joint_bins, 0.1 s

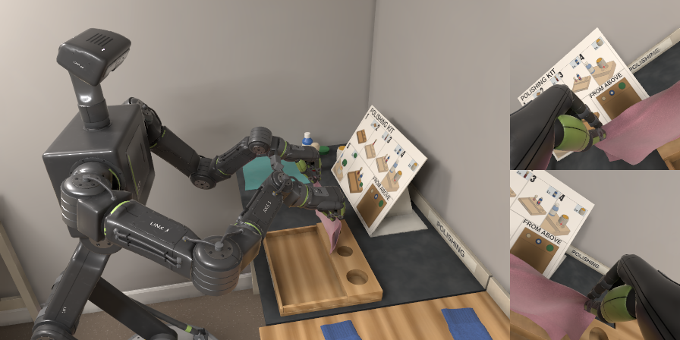R joints 75 31 -84 98 25 -59 77, 611 -47 179, 33 17 -93, 93 10 35, 0, tips 15 38 125, 16 52 126, 6 45 63, -10 43 56, -22 42 51. L joints 34 13 -25 108 -4 -83 32, 589 151 178, 35 3 -94, -93 -10 -35, 0, tips 16 -40 125, 16 -53 126, 7 -45 63, -10 -43 56, -22 -42 51. Torso joints 439. Base. Camera 404 -964 880, 0 86 -51, 100 -3 -7

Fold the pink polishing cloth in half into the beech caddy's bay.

128 136 128 122 131 141 121 0 128 128 128 128 128 128 128 128 128 128 128 128 128 128 128 140 126 112 114 127 130 143 0 128 128 128 128 128 128 128 128 128 128 128 128 128 128 128 128 128 128 128
